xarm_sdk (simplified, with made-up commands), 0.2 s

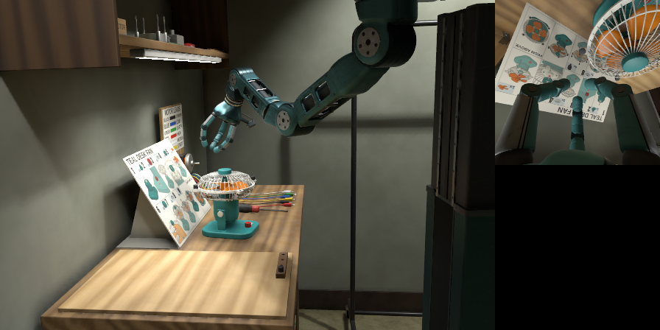R 504 -467 261, 48 10 -87, 8 98 16, 28, tips 0 -22 152, 19 11 152, -19 11 152. Base. Camera 383 1102 495, 1 -98 -19, -100 0 -3
arm.set_servo_cartesian([504.4, -467.4, 261.3, 169.5, 27.7, 170.1])
arm.set_gripper_position(162)
arm.move_thumb(0.0, -22.5, 152.3)
arm.move_index(19.3, 11.2, 152.2)
arm.move_middle(-19.3, 11.1, 152.3)
base.move(0.0, 0.0, 0.0)

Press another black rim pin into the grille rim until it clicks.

arm.set_servo_cartesian([504.1, -467.3, 257.4, 173.7, 22.2, 179.4])
arm.set_gripper_position(164)
arm.move_thumb(0.0, -22.3, 152.2)
arm.move_index(20.1, 11.9, 152.1)
arm.move_middle(-19.6, 11.5, 152.4)
